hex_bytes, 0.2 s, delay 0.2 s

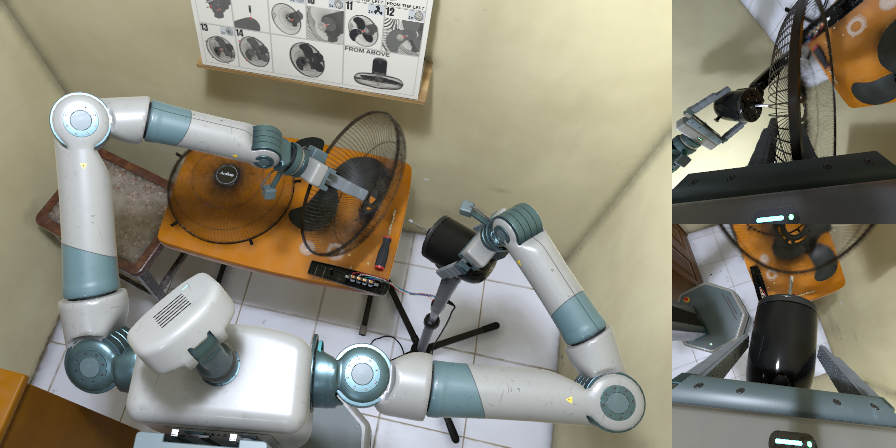R 244 1274 546, -23 95 22, 66 -1 75, 128. L 12 1210 668, 72 69 -2, -50 54 68, 24. Base. Camera 2259, -3 90 44, 100 3 0

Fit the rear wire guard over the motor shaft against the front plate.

9D37F486C7EB7A77E80047FE804800800800800FEE800800800
